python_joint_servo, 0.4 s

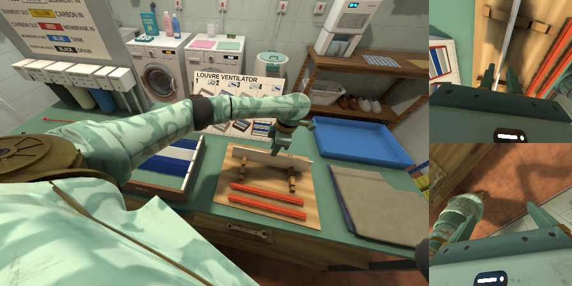R joints 70 -5 84 122 60 136 16, 258 -512 163, 0 0 -100, 0 -100 0, 110. L joints 77 12 -77 63 103 -108 15, 567 81 111, 1 0 -100, -93 -38 -1, 26. Torso joints 353. Base. Head 37 49. Camera 123 46 586, 53 39 -75, 60 -80 0
right.servo_j([1.228, -0.084, 1.461, 2.137, 1.039, 2.366, 0.280])
right.gripper.move(0.110)
left.servo_j([1.343, 0.209, -1.345, 1.091, 1.804, -1.877, 0.262])
left.gripper.move(0.026)
torso.move(0.353)
base.move(0.000, 0.000, 0.000)
head.move(0.640, 0.854)

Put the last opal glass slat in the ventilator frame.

left.servo_j([1.328, 0.204, -1.345, 1.074, 1.783, -1.857, 0.241])
